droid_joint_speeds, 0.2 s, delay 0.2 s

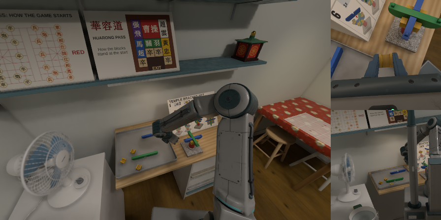R joints 14 40 55 122 -84 64 -45, 520 128 128, 42 -36 -83, -66 -75 0, 27. Torso joints 550. Base. Camera 10 155 746, 80 5 -60, 6 -100 0

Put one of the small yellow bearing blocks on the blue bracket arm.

[0.19, -0.03, 0.03, -0.18, 0.32, 0.23, 0.12, 0.84, 0.003, 0.000, 0.000, 0.00]
